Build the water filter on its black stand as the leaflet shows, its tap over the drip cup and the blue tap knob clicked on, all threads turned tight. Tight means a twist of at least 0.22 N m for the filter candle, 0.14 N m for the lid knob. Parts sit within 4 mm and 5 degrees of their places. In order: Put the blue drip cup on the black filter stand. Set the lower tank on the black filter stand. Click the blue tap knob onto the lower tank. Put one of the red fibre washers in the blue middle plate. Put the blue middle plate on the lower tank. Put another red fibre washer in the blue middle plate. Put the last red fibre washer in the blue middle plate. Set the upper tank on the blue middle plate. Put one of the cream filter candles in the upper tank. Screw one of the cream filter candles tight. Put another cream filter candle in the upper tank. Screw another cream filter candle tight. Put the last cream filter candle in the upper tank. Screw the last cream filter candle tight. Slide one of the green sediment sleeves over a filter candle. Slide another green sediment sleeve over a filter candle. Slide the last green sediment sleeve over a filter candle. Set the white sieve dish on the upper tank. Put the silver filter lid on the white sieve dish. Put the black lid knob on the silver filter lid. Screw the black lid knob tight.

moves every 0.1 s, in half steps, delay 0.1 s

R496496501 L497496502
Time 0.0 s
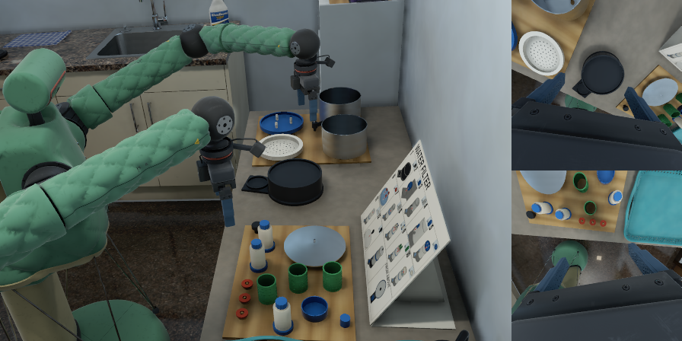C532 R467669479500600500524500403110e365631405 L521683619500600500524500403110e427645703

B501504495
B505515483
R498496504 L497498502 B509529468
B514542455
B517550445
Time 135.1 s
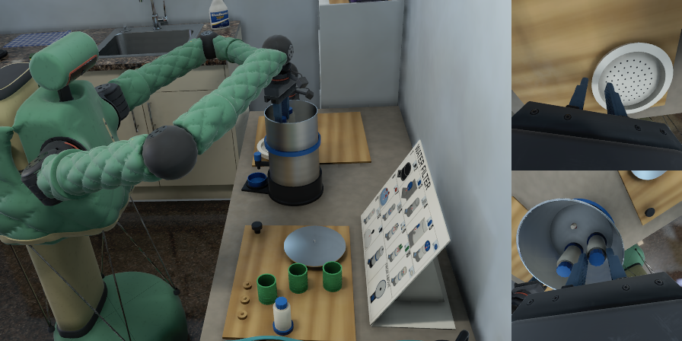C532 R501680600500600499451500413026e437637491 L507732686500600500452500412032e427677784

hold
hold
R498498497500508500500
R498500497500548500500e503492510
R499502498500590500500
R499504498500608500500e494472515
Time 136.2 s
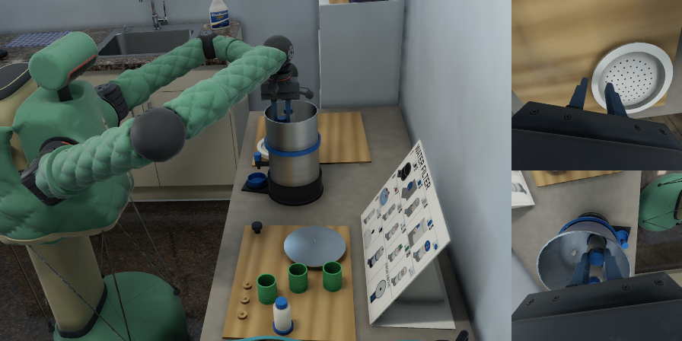C532 R501680599500600500401500511026e432626493 L507732686500600500452500412032e428677784

R499504498500620500500e488460524
R499504498500620500500
R499504498498618501500e489460531
R499504498498618501500
R499504498498620501500e485456536
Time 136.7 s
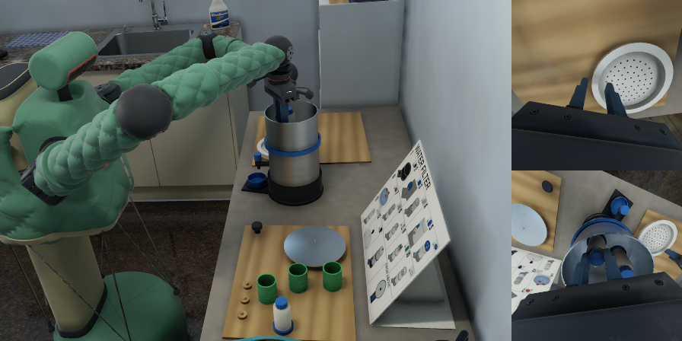C532 R501680600500600501465499594026e426614498 L507732686500600500452500412032e428677784

R500504497500616500500
R500506497499620498500e484454545
R500512497497620500500
R500516497498620501500e482452556
R500520497498618501500
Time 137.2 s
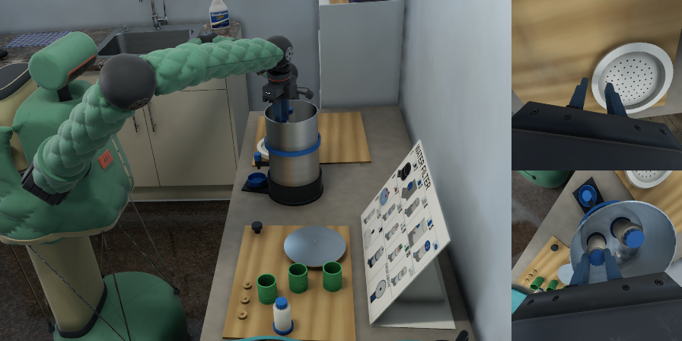C532 R501680600500600501568499573026e418600506 L507732686500600500452500412032e428677784

R499522496498616501500
R499522496498618501500
R499522496498582501500
R499522496497534500500
hold
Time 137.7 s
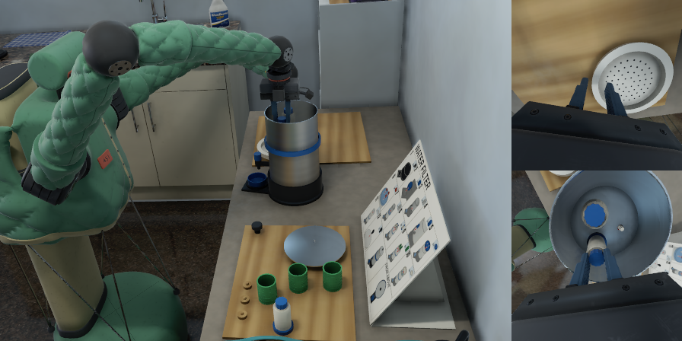C532 R501680600500600501598500480026e410586520 L507732686500600500452500412032e428677784

R499522496500504500500
hold
R498512497
R498502497500500500513e518514497
R496498498500498500500e518516494
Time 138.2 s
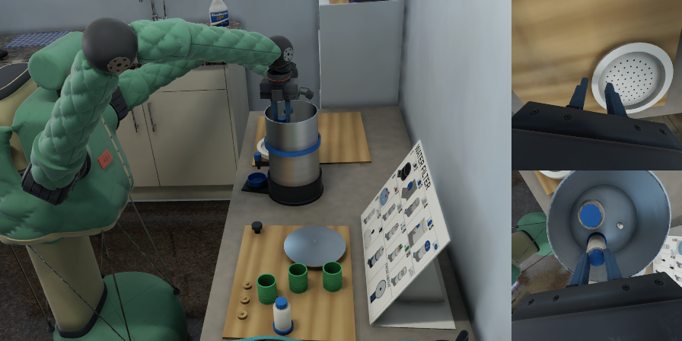C532 R501680600500600500598500478026e409586520 L507732686500600500452500412032e428677784

R496498498
hold
R494494499
R497474500
R498448497e515518484
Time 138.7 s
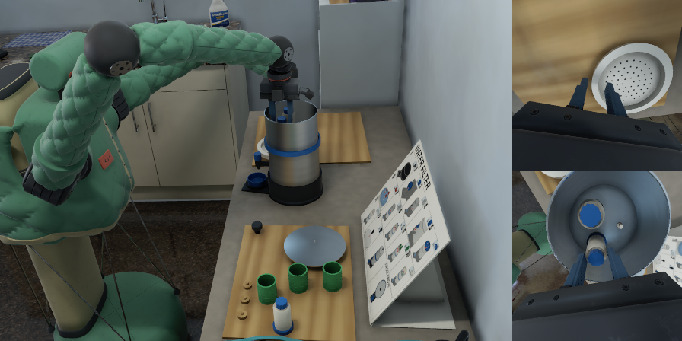C532 R501680600500600500598500479039e410587518 L507732686500600500452500412032e428677784

R496430475500488500500e513526458
R496426445500472500500e507534437
R494448419500456500500e512556410
R494480399500444500500e511568399
R495508384500436500503e501568399
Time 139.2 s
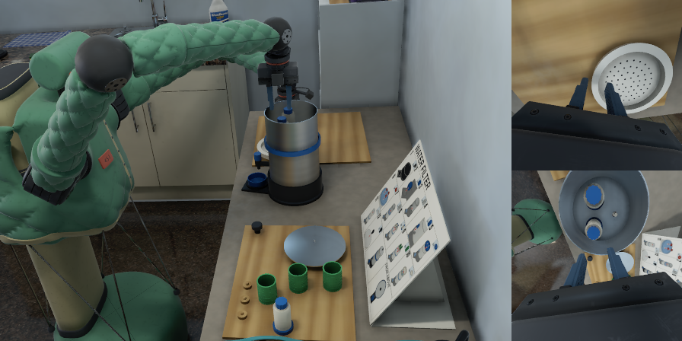C532 R500664587500600500600500504039e408597497 L507732686501600500452500412032e428677784

R492524380500432500500e493566405
R489534380500430500500
R491542382500428500500
R493550378500426500500
R493552378500426500500e481576422
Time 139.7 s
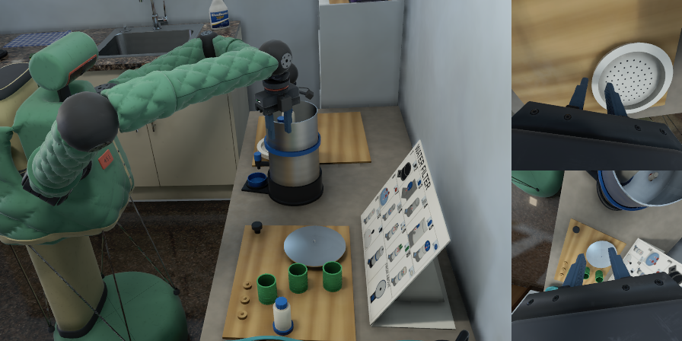C532 R499672559500600501581499558042e403611474 L507732686500600500452500412032e427677784

R493550382499428498500e476570433
R492548383497428500500e476572435
R491552379498426501500e474576437
R492548383500426500500e472572443
R492552380500426500500e469570449
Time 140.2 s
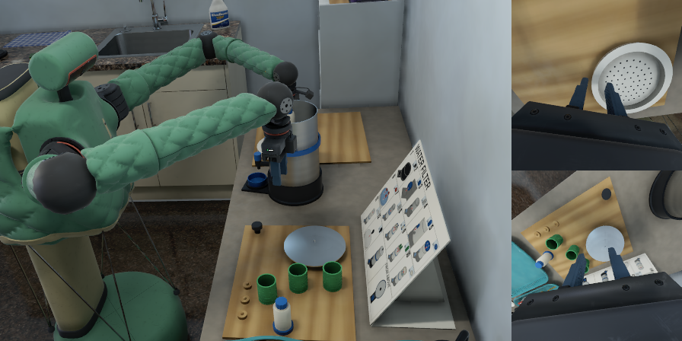C532 R497686526500600500526500597042e393631453 L507732686500600500452500412032e427677784

R493550382499428498500e469564456
R492548383499426498500e470560460
R490548384500426500500e472556466
R492550380500426500500e473554471
R493548382499428498500e473550475
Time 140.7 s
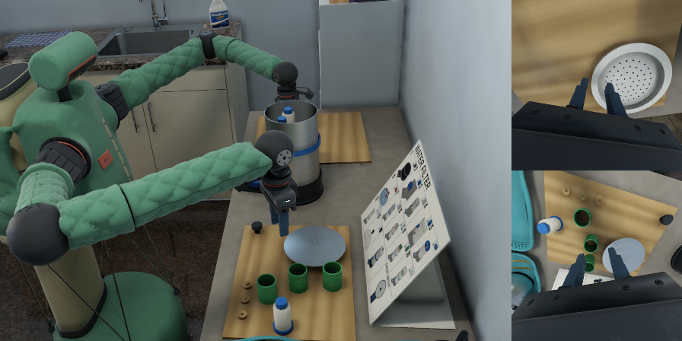C532 R495702490500600501452499588042e378652437 L507732686500600500452501412032e427677784

R493548388499430498500e476546478
R493544395497432500500e482540483
R495534414497444500500e490526490
R496522445500464500500
R497508472500480500500
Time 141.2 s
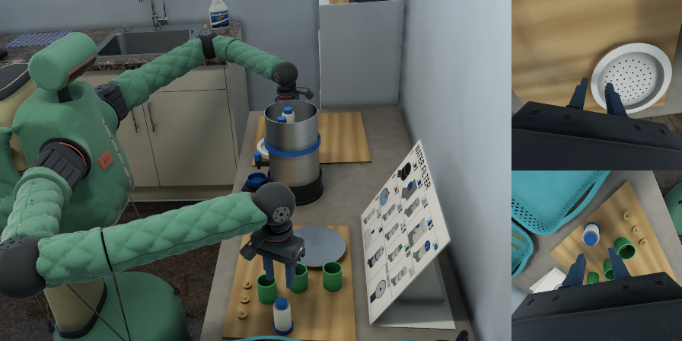C532 R494714462500600500411500546042e370662432 L507732685500600500452501412032e427677784

R497500492
hold
hold
hold
hold
R499496506
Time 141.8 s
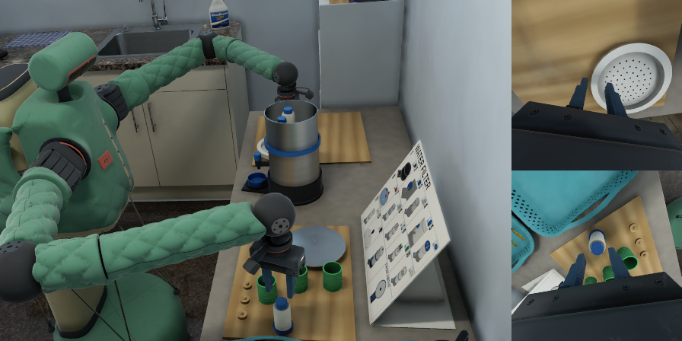C532 R494715460500600500409500542042e370663432 L507732686500600500452501412032e428677784

R499494508
hold
hold
hold
R498514501
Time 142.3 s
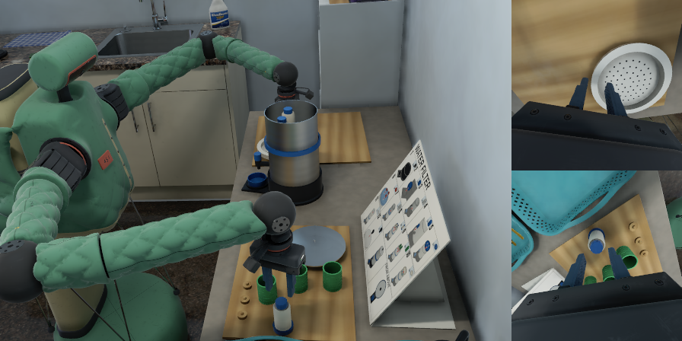C532 R494715461500600500409500542042e370662432 L507732686500600500452501412032e428677784

R498530501
R498534501
R497530502499500498500
R498522504
R498518504
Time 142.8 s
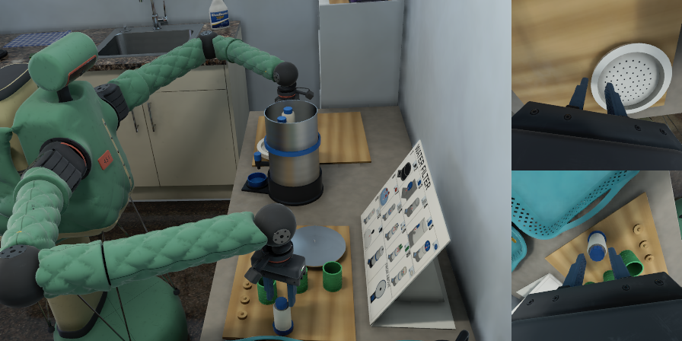C532 R494724461500600500409500542042e370665431 L507732686500600500452501412032e428677784

R497510502
hold
hold
R498494501500500500473
hold
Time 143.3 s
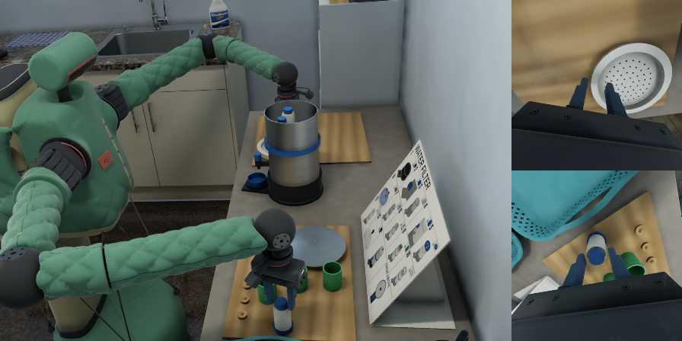C532 R494726461500600500409500542036e370666431 L507732686500600500452501412032e428677784

hold
hold
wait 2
R500468510500494500500
R501438522500484500500e522470513
R505410544499466498500
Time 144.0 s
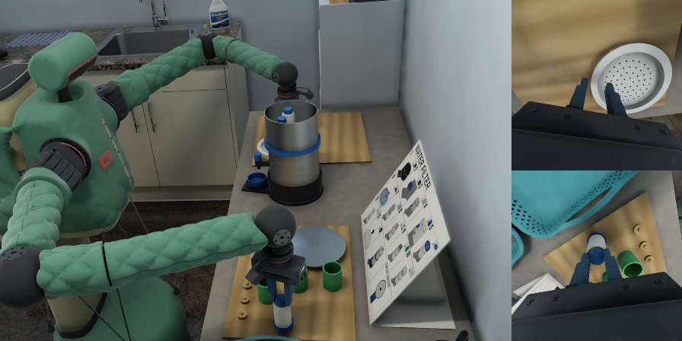C532 R494720463500600500407500537026e371664432 L507732685500600501452501412032e427677784

R508396567499450498500
R510406586498446501500
R514418598498444501500e558454534
R517426608500442500500e562450538
R515432612501442502500e564454542
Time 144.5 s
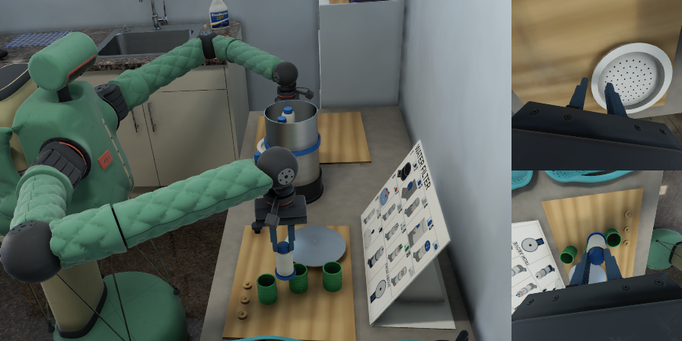C532 R498697486500600499401500487026e380652438 L507732686500600500452501412032e428677784

R516436614500442500500e567456545
R516438614500444500500e566458548
R516436614502444499500e569460551
R516438614502442499500e569462555
R516436614500442500500e572462561
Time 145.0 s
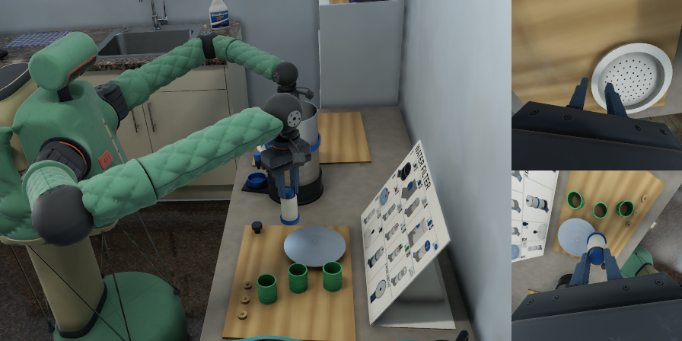C532 R503680516501600500422500438026e395640450 L507732686500600500452501412032e428677784

R516436614500442500500e572462566
R516436614500442500500e572464568
R515438609500444500500e569468571
R515438609500444500500e570470575
R515438609502444499500e570474580
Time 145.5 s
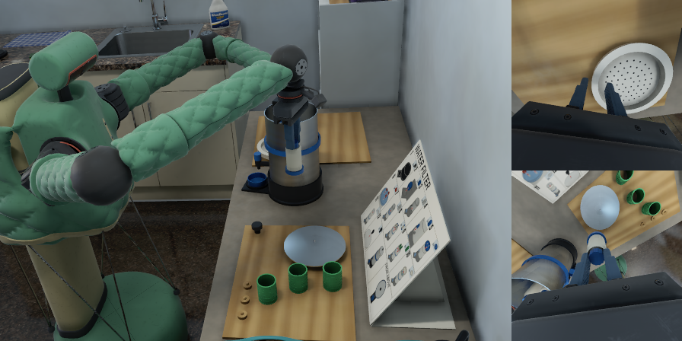C532 R508666544500600500460500408026e408632463 L507732686500600500452500412032e427677784

R515436612502442499500e568474584
R515440612500444500500e568478589
R516448614500444500500e567482592
R517460615500444500500e567490595
R518476620502444499500e567496598
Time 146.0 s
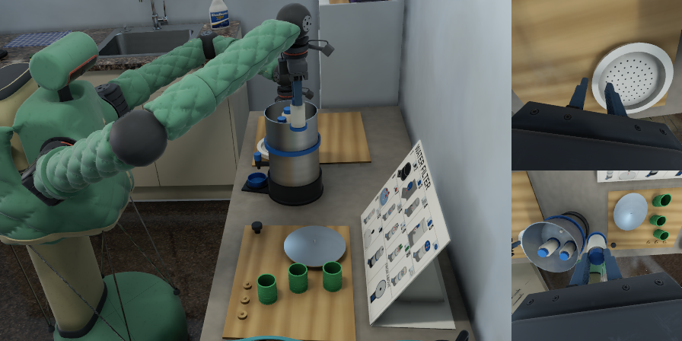C532 R513651575500600500514500401026e424624484 L507732686500600500452500412032e427677784

R515492616502446499500e564506594
R513508600500450500500e558514584
R510518573500458500500e548520564
R505514546502472499500
R500506520502488499500
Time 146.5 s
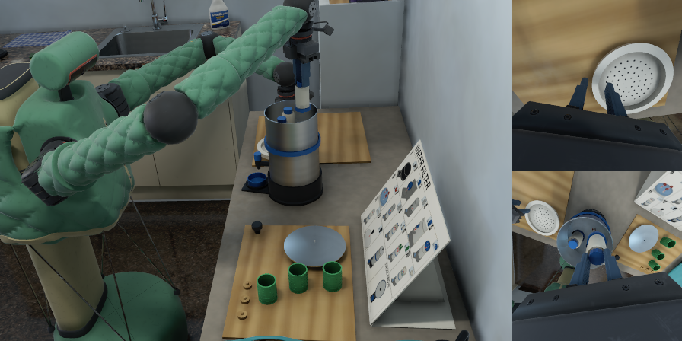C532 R517652602500600500556500417026e437623505 L507732686500600500452500412032e428677784

R496500505
hold
hold
hold
hold
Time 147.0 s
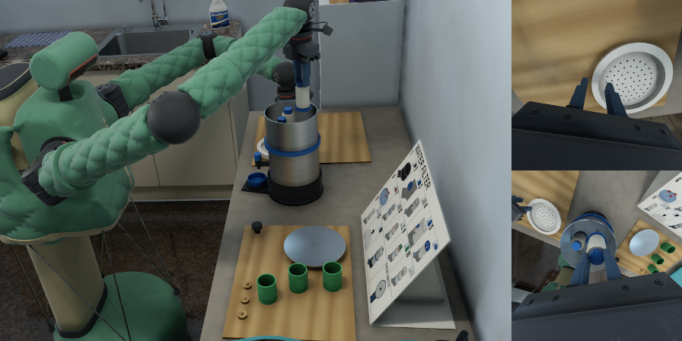C532 R517653604500600500558500418026e439624507 L507732686500600500452500412032e427677784

hold
R496496495
R497496492
hold
hold
hold
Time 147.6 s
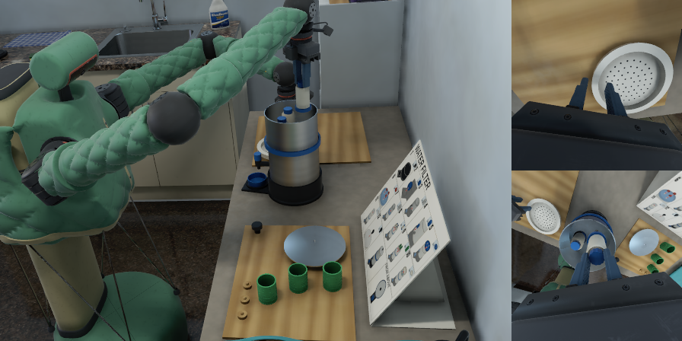C532 R518653603500600500558500418026e439625506 L507732686500600500452500412032e428677784

R496518498500494500500
R496540498500488500500
R498552497500486500500
R496556498500486500500e516532498
R496552498500492500500e514528499
